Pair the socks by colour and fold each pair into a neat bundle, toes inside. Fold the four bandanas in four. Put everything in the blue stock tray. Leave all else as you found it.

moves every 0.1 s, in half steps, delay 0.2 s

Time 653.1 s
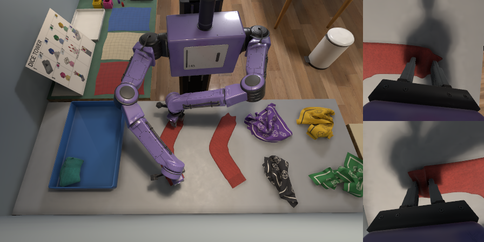C565 R492747287501600500455501589021e445667352 L492747360500600500551501586031e572665361

R492504510 L495504489500500500490
R494506509501500502494 L496504491502500499490
R492504510 L496504491500500500490
R494504509500500500495 L495504489500500500495
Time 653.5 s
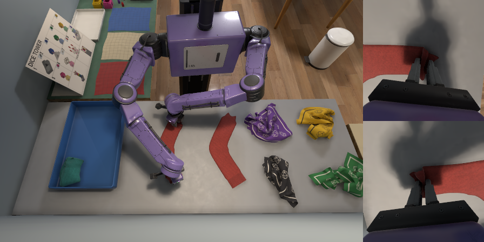C565 R491747288500600500455500589007e443667353 L491747358500600500551500586011e571665361

R492504510 L495504489500500500495
R494504509 L495504489
hold
hold
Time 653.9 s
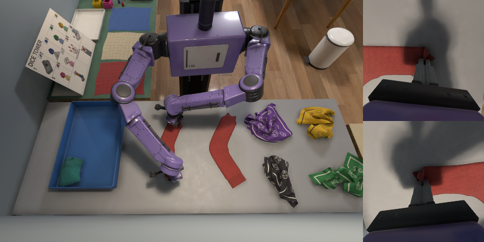C565 R490747290500600499455501589003e441666353 L491747357500600500551500586004e570666361

hold
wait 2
R498492501 L502490499
R501476502 L502476499
R504454502 L506454498
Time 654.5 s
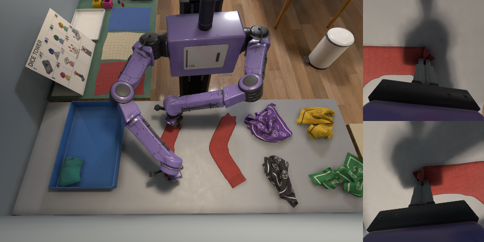C565 R490747290500600499455501589003e441666353 L490747357500600500551500586004e570666361

R510436500 L510438500
R518426502 L518426502
R526424502e510470500 L526424502
R537424501 L536424499
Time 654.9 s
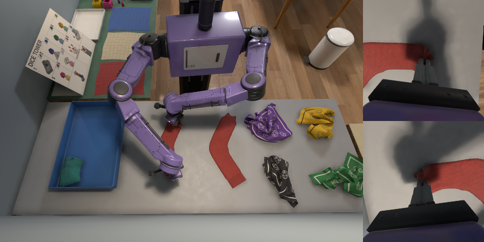C565 R491738290500600499455501589003e441661354 L492738356500600500551500586004e573661361

R549424500499500498500 L549426500
R563426500498500497500 L559428501
R573432500498500497500 L570432503
R580440500497500495500 L577440502
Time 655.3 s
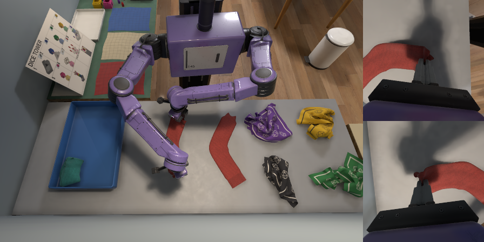C565 R498726290501600499455501589003e444656354 L499726356499600500551501586004e581653361

R583452501497500495500e550484492 L583452501
R583468501495500496500e550494492 L583468501
R584482502495500496500 L584482502
R590494503494500495500 L588494504
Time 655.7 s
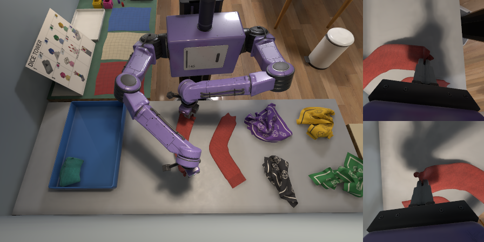C565 R512717290503600497455504589003e452652352 L511717356499600499551501586004e594648362

R596496502494500492500 L593498504
R601500505494500492500 L598502505
R603502504493500493500 L600502504
R601504505492500491500e564514497 L598504505
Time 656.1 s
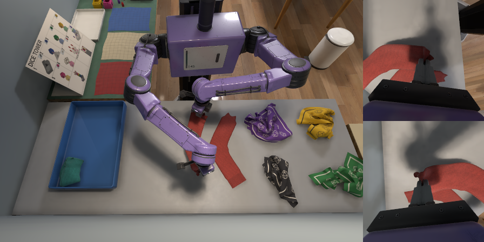C565 R526716291506600495455508589003e462653351 L526716357499600499551501586004e609646366

R597504503492500491500 L593506504
R584504502492500491500 L583506503
R573510500492500491500 L570510503
R556528500492500491500 L556530500
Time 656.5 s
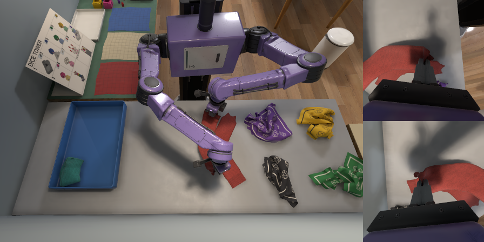C565 R542717292510599491455513589003e473655351 L541717357499600500551501586004e623647372

R545552498492500491500 L543552499
R535574498492500491500 L536574499
R535584498492500491500 L535584498
R540584499493500493500e526550499 L540584499e527544508
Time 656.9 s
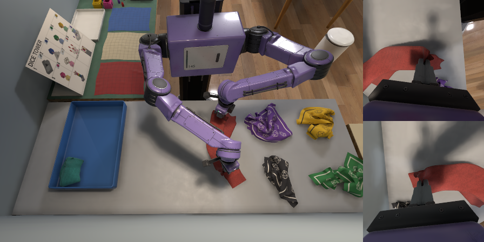C565 R551723291515598486456519588003e478658351 L550724357500600500551500586004e630650375

R548578499493500493500 L546578500
R548572499 L547572501
R545566498495500493500 L543566499
R535556498497500495500 L535556498
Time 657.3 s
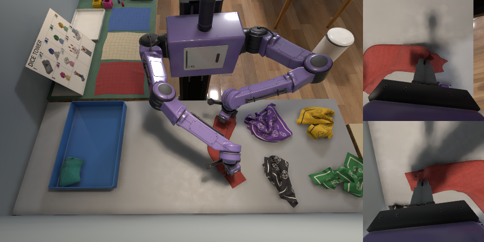C565 R558737291518597483457523587003e484666352 L557737357500600500551500586004e634656377

R526544499 L525544497
R514526500496500498500 L516526499
R507512500
hold
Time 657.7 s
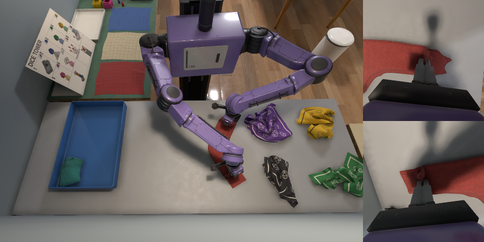C565 R563745291520596482457525587003e489672353 L562745357500600500551500586004e637660378

hold
hold
R504500495499500498510 L502500503500500500506
R507498493499500498517 L507500507500500500516
R510498490498500497500 L512500511
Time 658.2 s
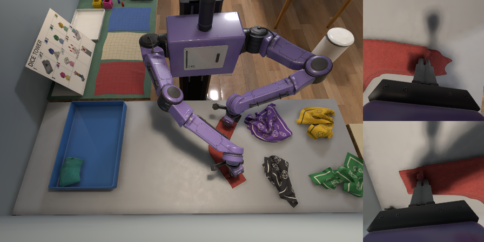C565 R563745291520596481457526587003e489672353 L562745357500600500551500586005e637660379

R510500490498500497510 L514500513500500500510
R511500488 L514500513
R512500489498500497500 L512500511
hold
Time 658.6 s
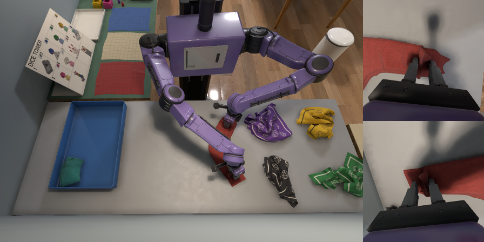C565 R564744289522596480458528586030e491673354 L564745359500600500551500586030e639660381

L505500504
hold
hold
hold
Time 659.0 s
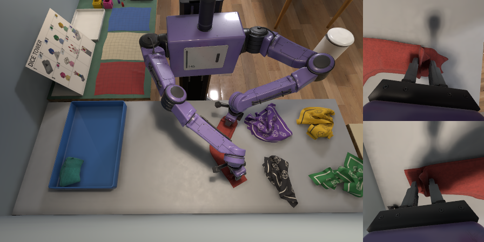C565 R566744288523595479458529586030e492674354 L565745360500600500551500586030e640660382

R509502484493500497500 L506500513500500500503
R516500470485502493505 L513500525500500500508
R520496462484502491500 L518498536
R518488466484502491506 L521494537500500500507
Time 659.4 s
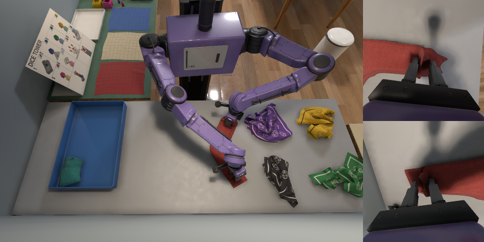C565 R567744286524594477459532585034e494674355 L566745361500600500551500586038e641660383

R510466476490506492500 L517478532
R501444487495510493504 L513462523
R487432499503516493500 L505458514
R476438507508520494503e455456485 L502466506502500499503
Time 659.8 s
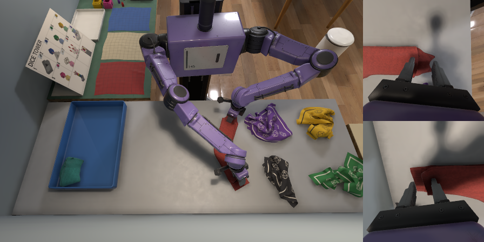C565 R569740282527591470463539584044e494672355 L569743367499600500551501586045e645659388

R463450516511524495500 L497478499
R452458521514530495503 L499484496
R440462529518534497500 L498486494
R430466539520538498503 L498488494500498500500
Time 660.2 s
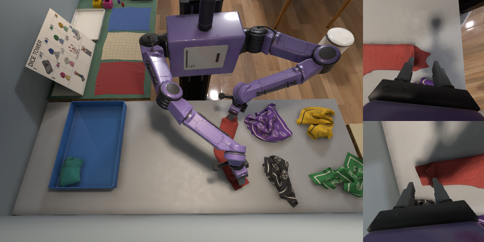C565 R564731284526592471475536590050e486664352 L569738367500600500551500586048e646656389

R423468544522542497500 L497488495
R417472548522544500503e422446500 L495490493
R414474548522546500500 L495492493
R415478549523546501503 L495494493500500500503
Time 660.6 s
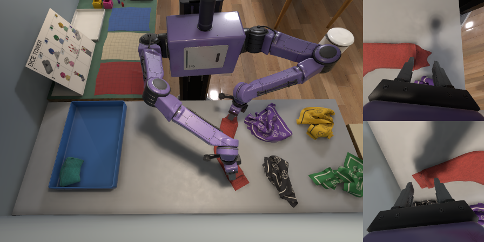C565 R552725290522594475497526597056e473655351 L568736366500600500550500586048e645656389

R418480547523546501500 L497494495
R423482546521546502504 L498496497500498500500
R426486544518546502500
R431488541518544502504e453466516
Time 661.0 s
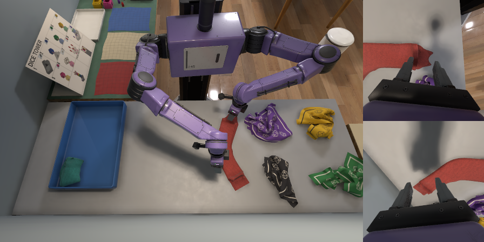C565 R539722298516597482522515596063e462647353 L568735365500600500550500586051e645655388

R434490538516542501500e453472516 L499500498
R436490537516542501504
R437492536514542503500
R439492538515542504504 L499500498
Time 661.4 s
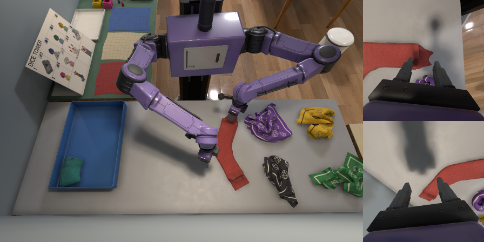C565 R528720304512598486545507589071e454641356 L568735365500600500550500587051e645655388

R439492538513542505500
R440492539513544505504
R440492537512544504500e464474525
R441494538512544504505e465476524
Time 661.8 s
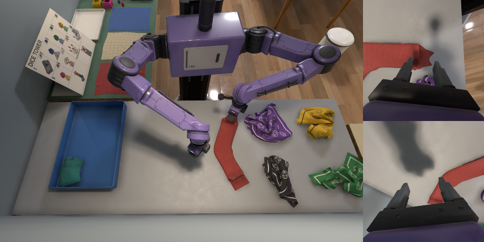C565 R518718310508599491565502576079e449636360 L568735365500600500550500587051e645655388

R440496537511544505500e467478526
R443496537511544505504e471474528
R445498536509542506500e474478525
R451496534509538506500
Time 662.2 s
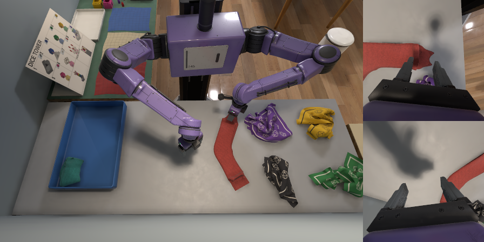C565 R509718316504600496582499558088e443632364 L568735365500600500550500587051e645655388

R459498528506532505500 L499500498
R467498523505526504500
R480500514
hold
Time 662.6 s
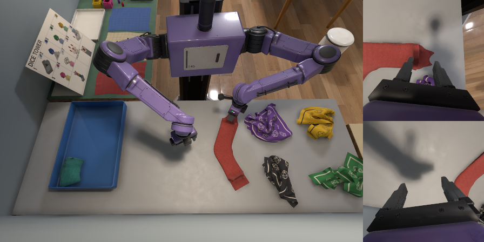C565 R501717321501600499591500541088e439628368 L567735365500600500550500587051e644655388

R497500502501502502500
hold
R500500500
hold
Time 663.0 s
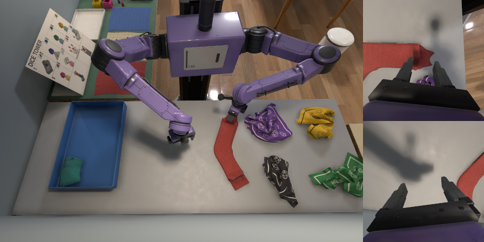C565 R500717322500600500593500538088e439628369 L567735364500600500550500587051e644655388

L502502496497496499500
L504508488496488501500
L505520479494482502500
L507532475493478505500
L505542479495480503500e502530496
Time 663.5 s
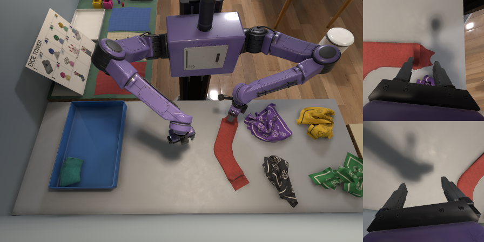C565 R500717322500600500593500538088e439628369 L568735364500600499547501588051e645656388

L504546488
L501544494
L499536498
L500526500
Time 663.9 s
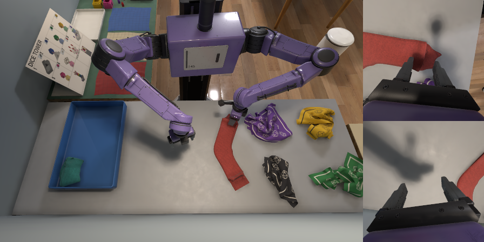C565 R500717322500600500593500538088e439628369 L569742360498600496537504593051e645660387

L500518500
hold
L500506500
hold
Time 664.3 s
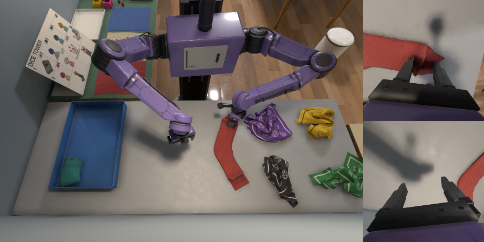C565 R500717322500600500593500538088e439628369 L568746360498600496537504593051e644662386

hold
L501504497500500500493
L498504494500500500486
L497504492
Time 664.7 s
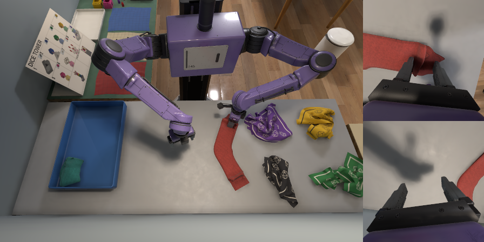C565 R500717322500600500593500538088e439628369 L568746360498600496537504593051e644662386

L497504492500500500493
L498504490
L498504490500500500492
L496504491
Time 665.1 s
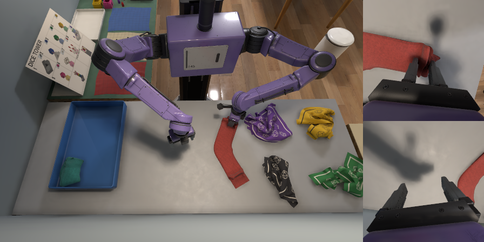C565 R500717322500600500593500538088e439628369 L568746359498600496537505593030e644662385

L497504492500500500493
L496504491
L496504491502500499494
L496504491
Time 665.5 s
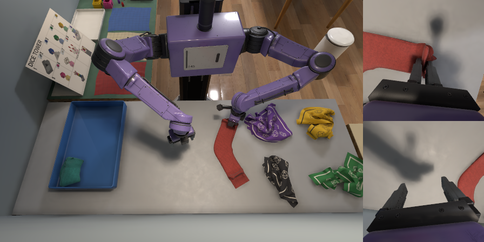C565 R500717322500600500593500538088e439628369 L567746358498600495537505593015e643661384

L496504491500500500495
L498504490500500500495
L498504490
hold
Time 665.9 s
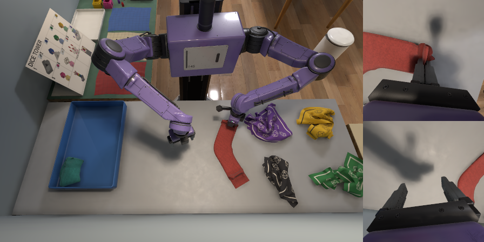C565 R500717322500600500593500538088e439628369 L567746356498600495537505593007e642661383

hold
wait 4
L499502498
L498496497503500501500
L497480492504498499500
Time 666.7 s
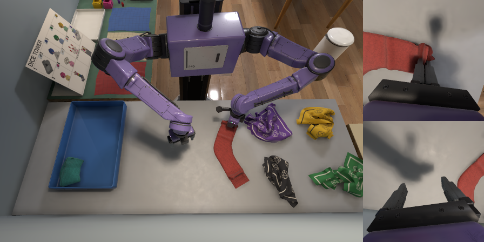C565 R500717322500600500593500538088e439628369 L567746355499600496537505593007e642661383

L495462489506496498500
L491446484506492498500
L490440478506490498500
L487444470503488498500
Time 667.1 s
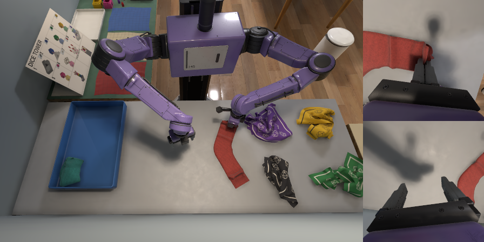C565 R500717322500600500593500538088e439628369 L566742354499600498535502594007e641659382

L484454463502488499500
L483464454500488500500
L480470446500486500500
L482476442500484500500
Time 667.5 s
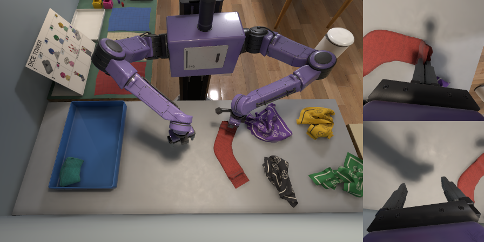C565 R500717322500600500593500538088e439628369 L564734348500600500529500596007e638655380

L482484439500484500500
L485496440500482500500
L488506440500482500500
L489518442500482500500
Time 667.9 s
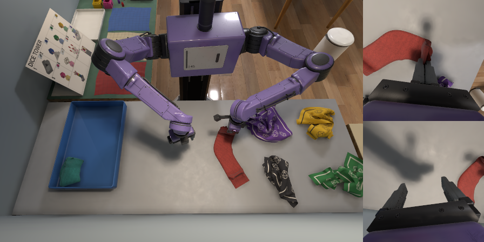C565 R500717322500600500593500538088e439628369 L561730339500600500521500598007e633654376

L490524444500482500500
L492530447498484501500
L495534450498486501500
L498538458498490501500
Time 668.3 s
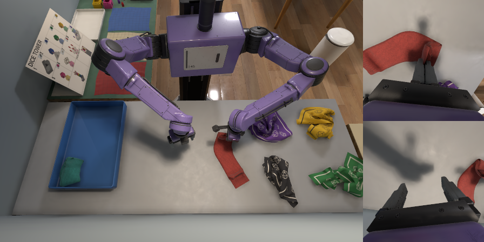C565 R500717322500600500593500538088e439628369 L559734329500600500511500599007e628656372

L499540464500492500500
L498538472
L500532478
L499520488
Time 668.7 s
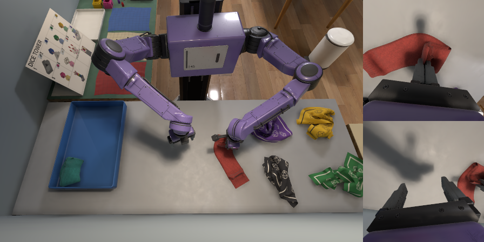C565 R500717322500600500593500538088e439628369 L559740323500600501506499600007e624660369

L501510494
hold
L500502500498498501500
L500500500
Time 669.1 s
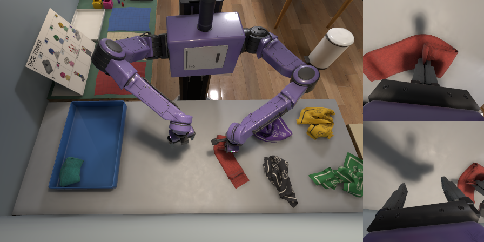C565 R500717322500600500593500538088e439628369 L558743321500600500506500600007e623662368

hold
hold
L501500497500500500503
L498500494500500500513
L499500491
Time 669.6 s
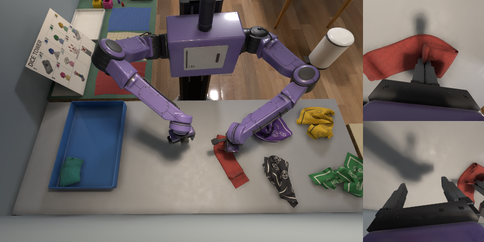C565 R500717322500600500593500538088e439628369 L558743321500600500505500600007e623662368

L499500491500500500510
L500500490
L500500490
hold
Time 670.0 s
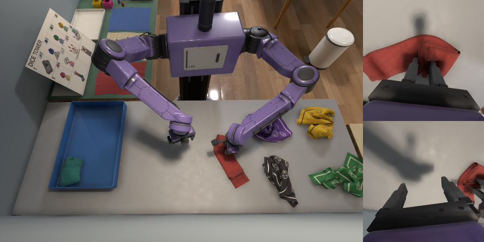C565 R500717322500600500593500538088e439628369 L558743320500600500505500600030e623662368

hold
hold
hold
L499498488
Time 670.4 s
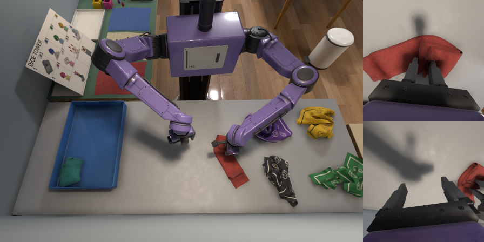C565 R500717322500600500593500538088e439628369 L558743319500600500505500600030e622662368

L497498475
L497498461
L497496451500498500505
L501482448500494500500
L505464448500486500506
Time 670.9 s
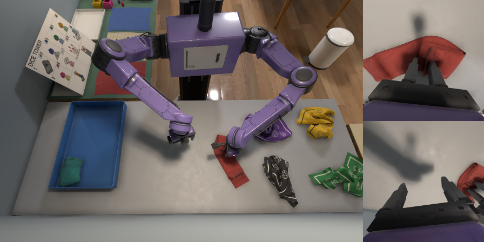C565 R500717322500600500593500538088e439628369 L558743315500600500505500600032e619662366

L512456450499478498500
L517456451500470500505
L519472450500466500500
L523484445500466500504
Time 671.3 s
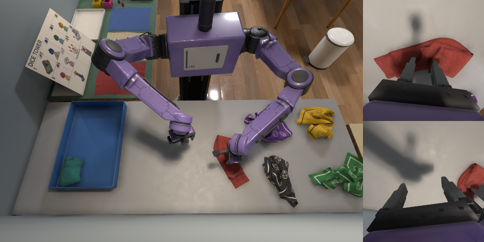C565 R500717322500600500593500538088e439628369 L559737306500600500497500600046e615661365

L528496442500466500500
L531500440503466501504
L533500438503464501500
L533500438503466501500
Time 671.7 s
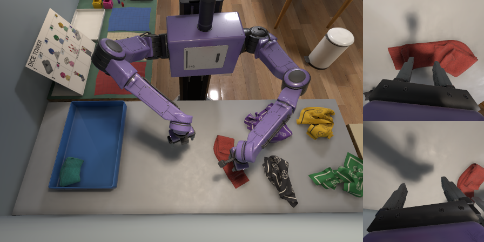C565 R500717322500600500593500538088e439628369 L563735298500600501478499597054e611662363

L530498448503470501500
L525500458501478502500
L516498474500486500500
L508500487
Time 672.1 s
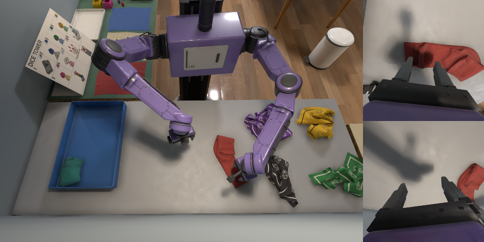C565 R500717322500600500593500538088e439628369 L568735288499600503460497592054e604665361

hold
hold
hold
L501508497
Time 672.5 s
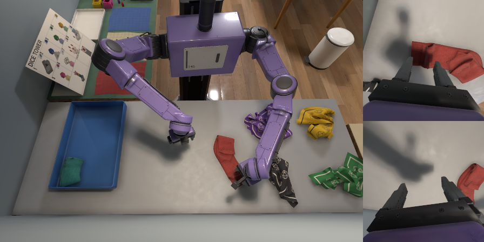C565 R500717322500600500593500538088e439628369 L569735286499600503456497590054e603666360

L502518496501498502500
L503530493
L504540492501496502500
L504546495
L502546496
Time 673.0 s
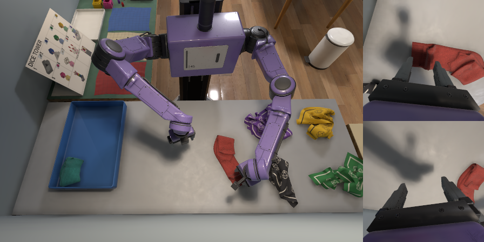C565 R500717322500600500593500538088e439628369 L570738285498600503455496589054e601668360

L500538500
L500526500
L500518500
L500512500
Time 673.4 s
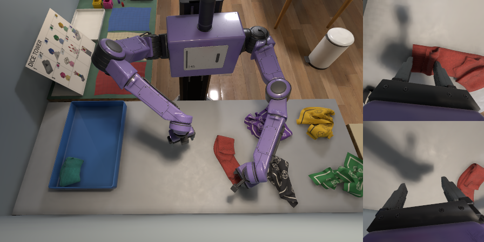C565 R500717322500600500593500538088e439628369 L570745284498600504454496589054e599672360

L500508500
hold
hold
L499506503502500499493
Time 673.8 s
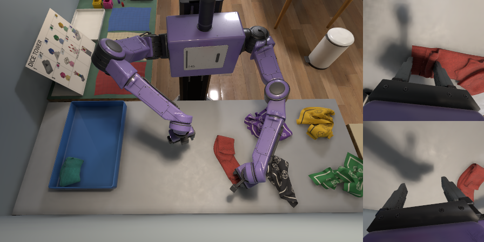C565 R500717322500600500593500538088e439628369 L570746284498600503454496589054e599673359

L497504507502500499485
L496504508
L495504511500500500493
L495504511
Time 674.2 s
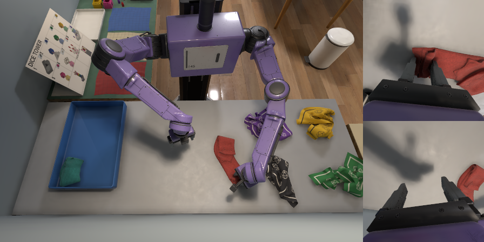C565 R500717322500600500593500538088e439628369 L570746285498600504454496589039e599673360

L495504511501500502492
L495504511
L495504511501500502490
L494504512500500500490
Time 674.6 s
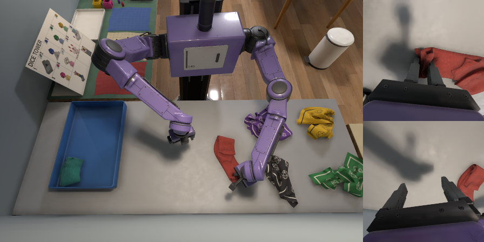C565 R500717322500600500593500538088e439628369 L569746286498600503454496589024e601672360

L495504511500500500495
L495504511
L495504511502500499495
L495504511502500499495
